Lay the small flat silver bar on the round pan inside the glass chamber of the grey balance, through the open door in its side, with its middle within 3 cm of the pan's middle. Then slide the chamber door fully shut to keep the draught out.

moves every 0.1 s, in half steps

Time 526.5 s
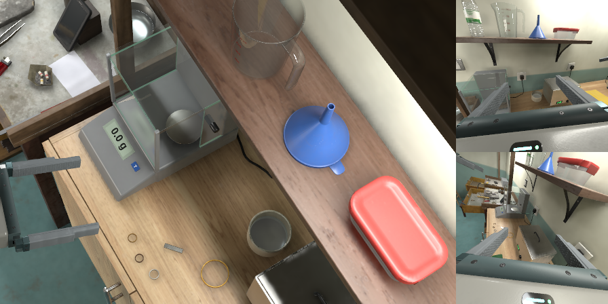C567 R569830266496538593599486510128e574872151 L467820361594521525529482406128e382886329

R499498496 L499498496500500500495
L508508499496494503500
L519524504493488505488
L536546511485478508500
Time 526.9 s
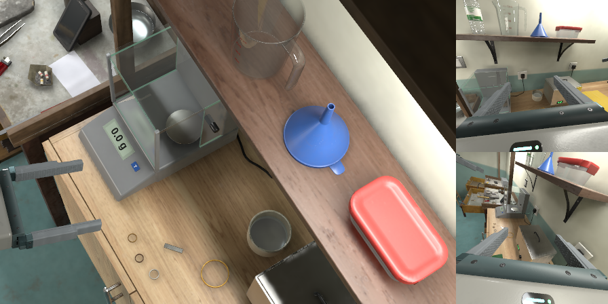C567 R569830266496538592599486510128e574872151 L468822361593523528532481407116e381886329

L548566516479468511493
L557578517476462513500
L559584516474460514494
L556586515474458514500
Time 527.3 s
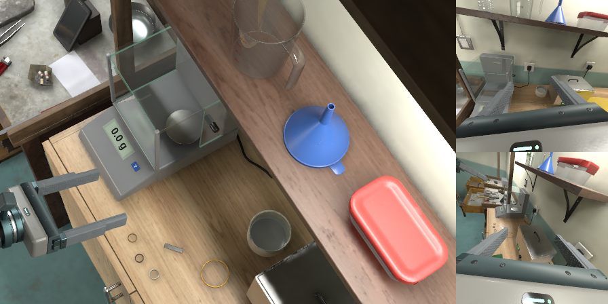C567 R569830266496538592599486509128e574872151 L477834364585534541550472418103e382887328

L554586515474458514494
L550586514474458516500
L548586512472458516493
L547586508472458516500
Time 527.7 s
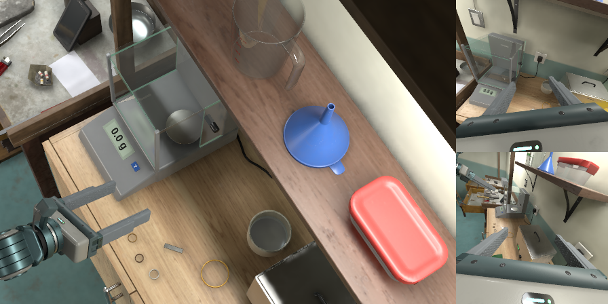C567 R569830266496538592599486509128e574872151 L485848367571547552569467436090e387885332

L545584506472458514494e548466544
L543584504472458516500e539448553
L541584503472458516495e536434558
L536586501472458516500e544436555
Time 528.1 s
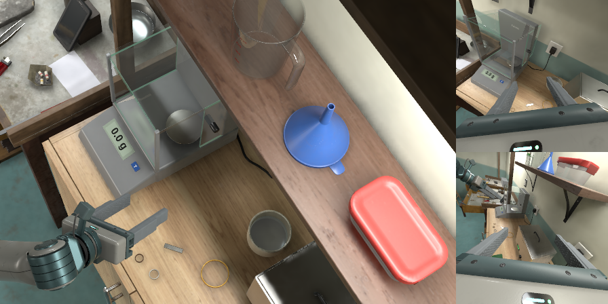C567 R569830266496538592599486509128e574872151 L492861368554561558584465459079e393879339

R498498498 L534588500472458516494e557446549
L532588498472458516500e568458541
L532586496472458516495e577468534
L529584494472458516500e580474528
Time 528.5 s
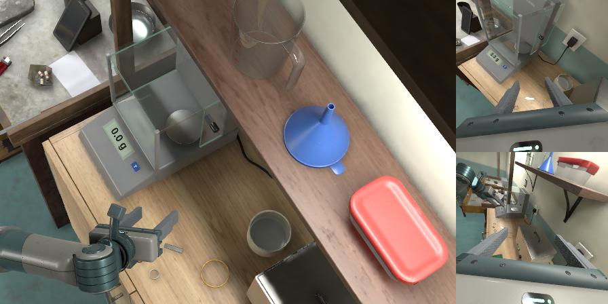C567 R569830266496538592599486509128e574872151 L497875368535573559593468484068e403872346

L529584492472458514494e580478522
L527584490472458514500e579482516
L527584488472458516495e578484514
L524584485472458516500e576486510
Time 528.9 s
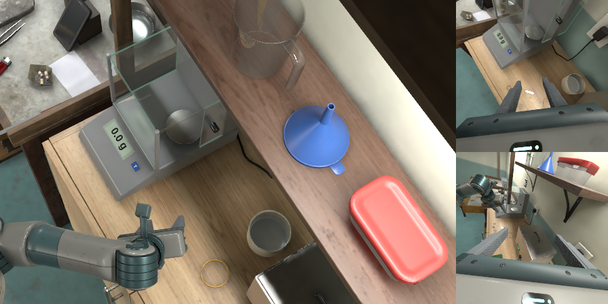C567 R569830266496538592599486509128e574871151 L501888367516583553596475509057e414868349

L522582485474460516495e572484509
L520582483474458514500e568484507
L518582482472458514496e565486504
L517582480472458514500e564492500
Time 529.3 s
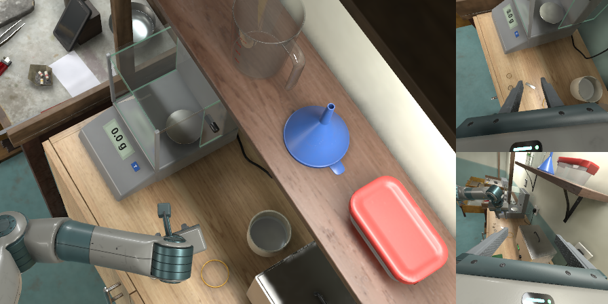C567 R569830266496538592599486509128e574872151 L505901365499591542593486534048e425866350

L517580478472460514500e564496496
L513572478476464513500e556494497
L512560480479470511500e544488500
L506540485487478508500e531486502
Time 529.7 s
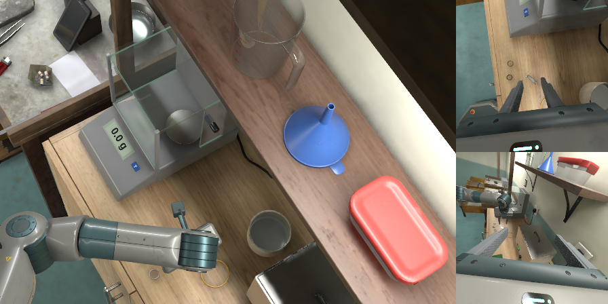C567 R569830266496538592599486509128e574872151 L507912362486594530586497550048e433865350

L503522490492488503497
L501508494
hold
hold
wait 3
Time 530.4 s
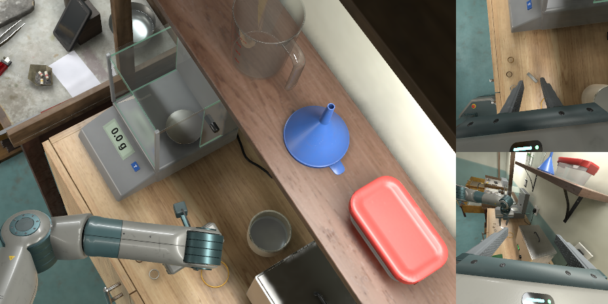C567 R569830266496538592599486510128e574872151 L507915361483595526584500555045e435864350

hold
hold
L497496496
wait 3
L498500500
L497512504503494504500e508494501
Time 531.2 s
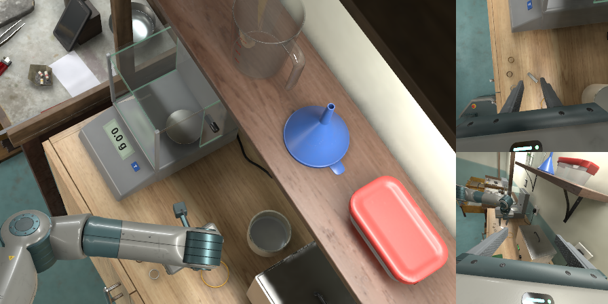C567 R569830266496538592599486510128e574872151 L507915361483595526584500555045e435864350

L493528511507488505497e512490502
L490544517509480507500e519484504
L488554520511476509500e520488501
L488556518509480507500e518488502
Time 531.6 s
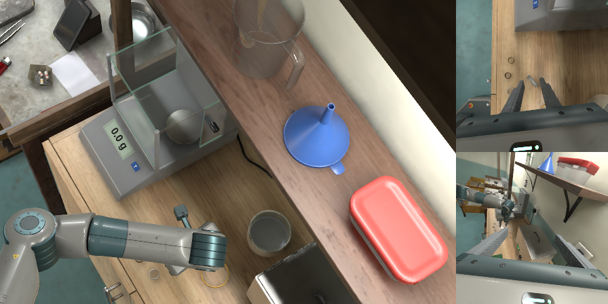C567 R569830266496538592599486509128e574872151 L506921364477593528578501563042e436862350

L490550513507486505500e514488502
L493538509e508490503
L495524505
L498512500
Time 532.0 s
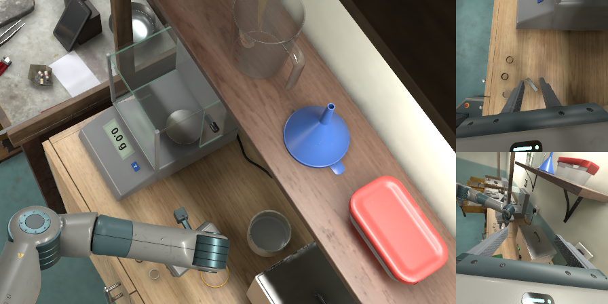C567 R569830266496538592599486510128e574872151 L505927366474592529575501566042e438860351

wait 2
L498498498500500500460
L498498498500500500460
L498498498500500500460
hold
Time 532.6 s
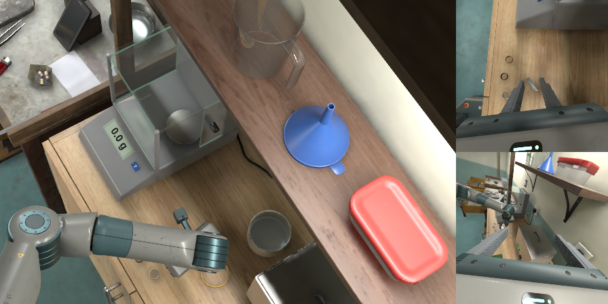C567 R569830266496538592599486510128e574872151 L505928366474592529575501566042e438860351

hold
L500498498500500500460
hold
L500498498
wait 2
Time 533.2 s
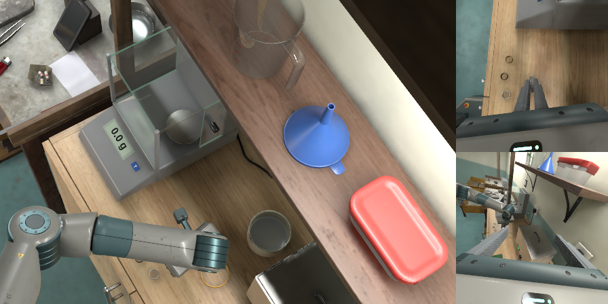C567 R569830266496538592599486510128e574872151 L505928366474592529575501566010e438860351

L500470500502502500500
L501444506504504501500e510456515
L505420526513510504500e517430522
L508414547519516510500e523418523
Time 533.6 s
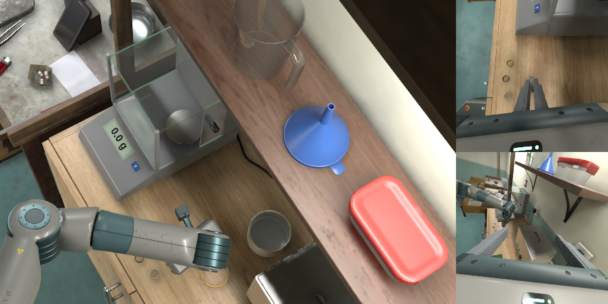C567 R569830266496538592599486510128e574872151 L505921368474591533577499564010e438856353

L511422567526522513500e529424518
L512432579530526516500e528434512
L513442585534530516500e525444509
L513446587537532517500
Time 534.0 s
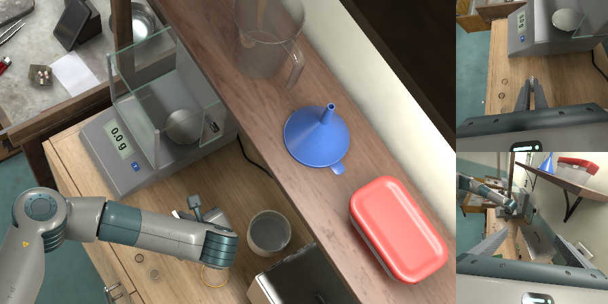C567 R569830266496538592599486509128e574872151 L508911379473583549585497552010e442845355

L513448587537532517500
L515446587537532517500e517454506
L515446587536532515500e515454506
L517446586536532515500e511462505
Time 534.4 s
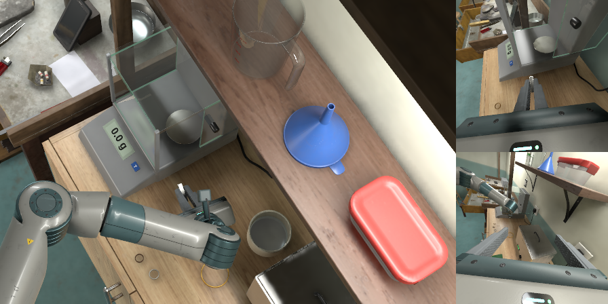C567 R569830266496538592599486509128e574872151 L510903393476569568593496537010e444838356

L515446585534530516500
L515448581532528516500
L513456569528526514500
L511464553524520511500
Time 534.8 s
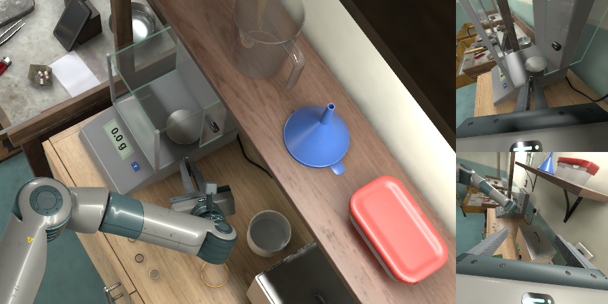C567 R569830266496538592599486510128e574871151 L512897405482555581597499522010e443835357

L508474533517514506500
hold
hold
hold
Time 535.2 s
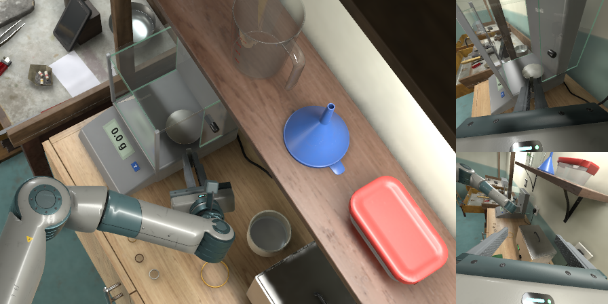C567 R569830266496538592599486510128e574871151 L513894408485551585598500518010e443834357

hold
L495500521500500500509
L490504546
L485506571
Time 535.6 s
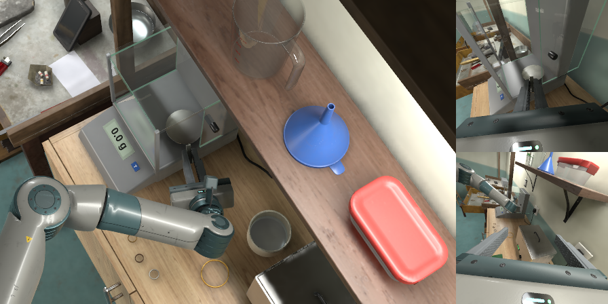C567 R569830266496538592599486510128e574871151 L513895412484551585598500518010e443834357

L482508581498500500500
L482508581
L484510575500500500509
L486514560
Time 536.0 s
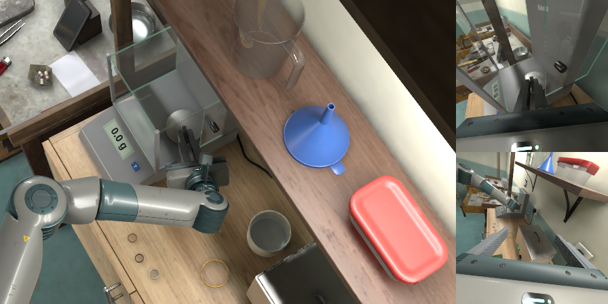C567 R569830266496538592599486509128e574871151 L510897425484551584598501519011e441834357

L490518544
L494520529
L496520519
hold
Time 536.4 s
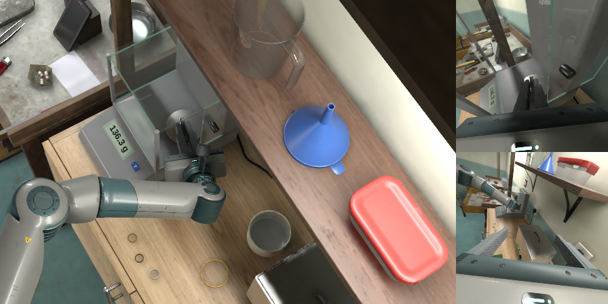C567 R569830266496538592599486509128e574871151 L510900430484551585598500518011e441836357

hold
L498504500
hold
hold
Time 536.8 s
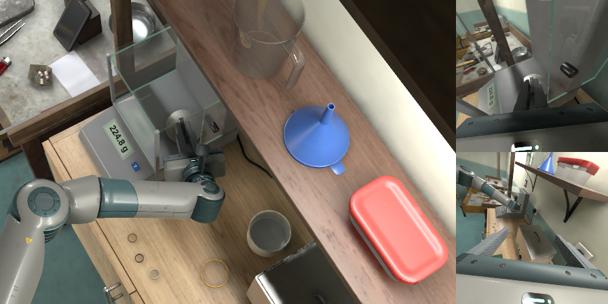C567 R569830266496538592599486510128e574871151 L509901430484551585598500518011e442837357

hold
L498498498500500500515
L498498498500500500509
L499494494500500500497
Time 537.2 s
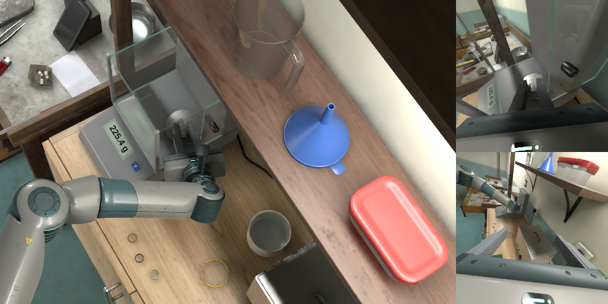C567 R569830266496538592599486510128e574872151 L509901430484551585598500518020e442837357

L503482479e502488500
L507468459500500500497e502484502
L511460434500498500500e506482501
L515456411498494500500e518480500
